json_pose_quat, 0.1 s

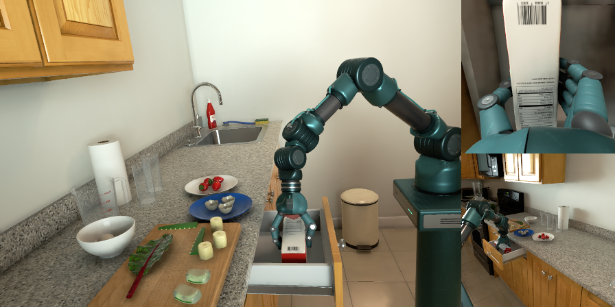R 565 433 827, 3 34 -94, 100 0 3, 60, tips 0 -45 144, 35 34 147, 12 34 147, -12 33 147, -35 33 147. Camera 518 1319 1346, 21 -94 -25, -97 -19 -12
{"arm": {"position": [0.565, 0.433, 0.827], "rotation": [0.111, -0.695, -0.697, -0.134], "gripper": 0.060, "thumb": [0.000, -0.045, 0.144], "index": [0.035, 0.034, 0.147], "middle": [0.012, 0.034, 0.147], "ring": [-0.012, 0.033, 0.147], "little": [-0.035, 0.033, 0.147]}}

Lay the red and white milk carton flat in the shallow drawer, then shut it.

{"arm": {"position": [0.566, 0.432, 0.815], "gripper": 0.045, "thumb": [0.000, -0.015, 0.139], "index": [0.035, 0.022, 0.145], "middle": [0.012, 0.020, 0.144], "ring": [-0.012, 0.020, 0.145], "little": [-0.035, 0.022, 0.145]}}
